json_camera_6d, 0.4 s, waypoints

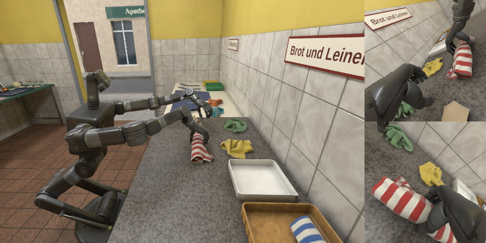R 104 120 1077, 2 91 41, 100 -3 0, 61, tips 18 -2 124, 21 74 126, 4 73 126, -12 71 122, -28 69 109. L 159 -32 1266, 27 96 5, -52 10 85, 50, tips 15 -14 125, 21 -80 126, 4 -79 126, -13 -80 121, -28 -82 109. Base. Camera 604, -3 -91 -41
{"right": {"position": [0.104, 0.120, 1.077], "rotation": [-0.008, -0.414, 0.910, 1.000, -0.026, -0.003], "gripper": 0.061, "thumb": [0.018, -0.002, 0.124], "index": [0.021, 0.074, 0.126], "middle": [0.004, 0.073, 0.126], "ring": [-0.012, 0.071, 0.122], "little": [-0.028, 0.069, 0.109]}, "left": {"position": [0.159, -0.032, 1.266], "rotation": [-0.812, 0.257, -0.523, -0.516, 0.100, 0.851], "gripper": 0.050, "thumb": [0.015, -0.014, 0.125], "index": [0.021, -0.080, 0.126], "middle": [0.004, -0.079, 0.126], "ring": [-0.013, -0.080, 0.121], "little": [-0.028, -0.082, 0.109]}, "base": [0.000, 0.000, 0.000]}

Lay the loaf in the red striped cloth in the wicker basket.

{"right": {"position": [0.104, 0.093, 1.062], "rotation": [-0.008, -0.413, 0.910, 1.000, -0.026, -0.003], "gripper": 0.046, "thumb": [0.016, 0.014, 0.125], "index": [0.021, 0.065, 0.125], "middle": [0.004, 0.068, 0.125], "ring": [-0.013, 0.069, 0.122], "little": [-0.028, 0.068, 0.109]}, "left": {"position": [0.159, -0.031, 1.266], "rotation": [-0.812, 0.257, -0.524, -0.517, 0.100, 0.850], "gripper": 0.050, "thumb": [0.015, -0.014, 0.125], "index": [0.021, -0.080, 0.126], "middle": [0.004, -0.079, 0.126], "ring": [-0.013, -0.080, 0.121], "little": [-0.028, -0.082, 0.109]}, "base": [0.000, 0.000, 0.000]}
